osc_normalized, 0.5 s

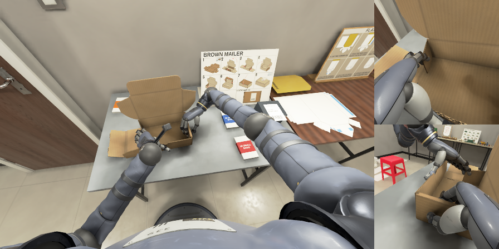R 491 -63 37, -57 13 -81, -16 95 26, 4, tips 23 42 122, 21 61 125, 4 60 124, -13 57 121, -27 61 109. L 467 101 41, 34 -28 -90, -69 -72 -3, 96, tips 16 36 106, 21 -130 107, 4 -131 108, -12 -131 104, -31 -125 83. Base. Head -6 54. Camera 116 -9 629, 59 -6 -81, -11 -99 0

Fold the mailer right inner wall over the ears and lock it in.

[0.000, 0.000, 0.000, 0.001, 0.006, -0.002, 1.00, 0.003, -0.007, 0.005, 0.000, 0.000, 0.000, 0.000, 0.000, 0.000, 0.000, -0.007, -0.006, 0.000, 0.000, 0.000, 0.000, 0.000, 0.000, 0.000, 0.000, 0.000, -1.00, -0.007, 0.002, -0.001, -0.007, 0.001, -0.006, 0.000, 0.007, -0.002, 0.000, 0.000, 0.000, 0.000, 0.000, 0.000, 0.000, 0.000, 0.000, 0.000, 0.000]
